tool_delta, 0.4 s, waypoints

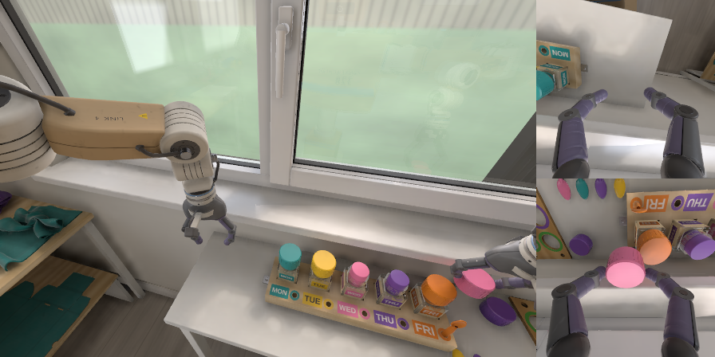R 449 455 235, 8 97 24, -95 0 32, 54, tips 0 -36 146, 0 35 146. L -139 456 336, 0 100 0, -100 0 4, 54, tips 0 35 146, 0 -35 147. Base. Camera 638, 0 61 79, 100 0 0

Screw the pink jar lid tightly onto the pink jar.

R501600480482500432485t500503500i500495499 L500500500500500500499t500500500i500499500 B500500500
